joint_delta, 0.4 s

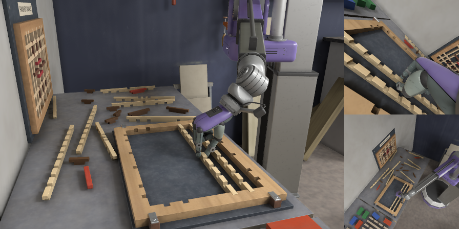R joints -81 76 277 -43 -65 77, 280 770 825, 9 -3 -100, 95 31 8, 0, tips 15 43 121, 15 66 123, 7 33 72, -8 29 65, -17 31 57. Torso joints 700. Base. Camera 333 1503 1202, 5 -94 -34, -100 -5 0

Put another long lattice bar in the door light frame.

R500509496504493493501t500497500i500502500m500500499r500500499l501500500
